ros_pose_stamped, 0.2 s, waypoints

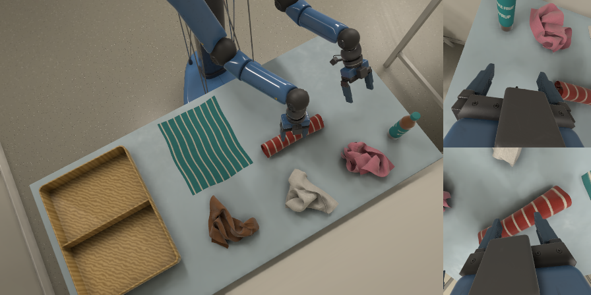R 645 -17 83, 21 -3 -98, -37 -93 -5, 71. L 627 290 109, 67 3 -74, 8 -100 3, 94. Base. Camera 934 -429 1318, -29 11 -95, 48 88 -4
right_pose: {position: {x: 0.6445, y: -0.0174, z: 0.0830}, orientation: {x: -0.976, y: 0.189, z: -0.106, w: 0.007}}
right_gripper: {position: 0.0708}
left_pose: {position: {x: 0.6269, y: 0.2904, z: 0.1093}, orientation: {x: -0.933, y: -0.043, z: -0.358, w: 0.001}}
left_gripper: {position: 0.0936}
base: {forward: 0.0000, left: 0.0000, turn_left: 0.000}

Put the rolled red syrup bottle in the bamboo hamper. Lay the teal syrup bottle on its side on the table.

right_pose: {position: {x: 0.6428, y: -0.0172, z: 0.0827}, orientation: {x: -0.961, y: 0.260, z: -0.091, w: 0.005}}
left_pose: {position: {x: 0.6473, y: 0.2995, z: 0.1099}, orientation: {x: -0.925, y: -0.047, z: -0.377, w: 0.005}}
left_gripper: {position: 0.0906}
base: {forward: 0.0002, left: 0.0002, turn_left: -0.001}
